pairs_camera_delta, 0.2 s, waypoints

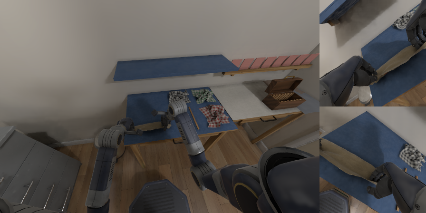R 28 132 683, -7 87 49, -20 -50 85, 20, tips 15 30 125, 21 64 125, 4 65 125, -12 62 122, -28 68 110. L -165 138 639, 7 54 84, 8 83 -55, 0, tips 15 -42 125, 22 -55 127, 4 -48 126, -13 -47 121, -28 -49 109. Base. Head -9 49. Camera 1442, 0 -66 -75

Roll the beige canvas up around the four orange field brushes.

R: position x=+0 y=-2 z=+3 rotation rx=+1.2 ry=+0.2 rz=-0.1 grip=-7 thumb thumb_x=+0 thumb_y=+4 thumb_z=+0 index index_x=+0 index_y=-4 index_z=+0 middle middle_x=+0 middle_y=-4 middle_z=+0 ring ring_x=+0 ring_y=-5 ring_z=+0 little little_x=+1 little_y=-6 little_z=+0 | L: position x=+0 y=+0 z=+0 thumb thumb_x=+1 thumb_y=-17 thumb_z=-6 index index_x=-1 index_y=+12 index_z=-4 middle middle_x=+1 middle_y=+6 middle_z=-4 ring ring_x=+0 ring_y=+0 ring_z=+0 little little_x=+1 little_y=-1 little_z=+0 | base forward=+0 left=+0 turn_left=+0.0 | head pan=-0.1 tilt=+0.0
